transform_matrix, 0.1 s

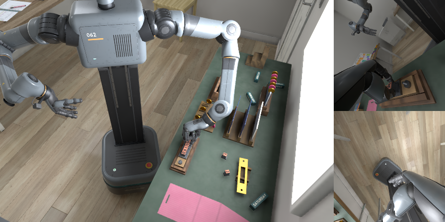R 248 -181 215, -10 91 -39, -20 -41 -89, 96, tips 17 -13 122, 29 106 123, 6 107 125, -18 107 121. L 387 297 62, 32 -19 -93, 18 97 -14, 4, tips 16 -32 123, 25 -58 125, 6 -45 64, -14 -43 56. Base. Camera 1030 73 1009, -66 12 -74, 16 99 2
right matrix: 0.975 -0.198 -0.101 0.248 0.013 -0.405 0.914 -0.181 -0.222 -0.893 -0.392 0.215; gripper: 0.096; thumb: 0.017 -0.013 0.122; index: 0.029 0.106 0.123; middle: 0.006 0.107 0.125; ring: -0.018 0.107 0.121
left matrix: -0.931 0.179 0.318 0.387 0.123 0.974 -0.188 0.297 -0.344 -0.136 -0.929 0.062; gripper: 0.004; thumb: 0.016 -0.032 0.123; index: 0.025 -0.058 0.125; middle: 0.006 -0.045 0.064; ring: -0.014 -0.043 0.056
base: 0.000 0.000 0.000

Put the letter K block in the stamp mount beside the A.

right matrix: 0.975 -0.198 -0.102 0.249 0.013 -0.405 0.914 -0.181 -0.223 -0.892 -0.393 0.215
left matrix: -0.932 0.178 0.316 0.387 0.123 0.975 -0.187 0.297 -0.341 -0.136 -0.930 0.058; gripper: 0.000; thumb: 0.020 -0.047 0.119; index: 0.023 -0.042 0.119; ring: -0.013 -0.043 0.056
